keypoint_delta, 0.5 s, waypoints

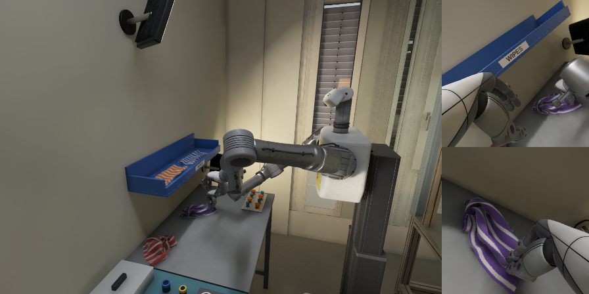R -71 801 1398, -8 99 7, -72 -10 68, 0, tips 17 39 135, 26 51 135, 6 54 136, -11 51 131. L -48 566 1165, -21 95 25, 70 32 -64, 37, tips 14 -24 134, 25 -77 135, 7 -77 135, -11 -77 131. Base. Camera 831, 0 28 96, 100 1 0

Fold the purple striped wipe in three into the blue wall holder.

R531431482502500499493498503t503527490i496490495m500493497r500500500 L488497463526489556519483544t500500500m500501500 B500500500
